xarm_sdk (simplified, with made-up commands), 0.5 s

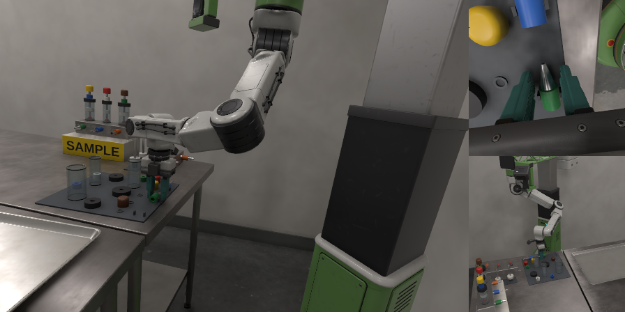R 445 294 20, 0 0 -100, -64 -76 0, 35. Base. Camera -314 545 373, 79 -56 -24, -55 -83 12
arm.set_servo_cartesian([445.2, 293.5, 20.1, 179.8, 0.2, -40.2])
arm.set_gripper_position(312)
base.move(0.0, 0.0, 0.0)

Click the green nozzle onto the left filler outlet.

arm.set_servo_cartesian([445.2, 293.7, 20.9, 179.8, 0.2, -40.1])
arm.set_gripper_position(86)
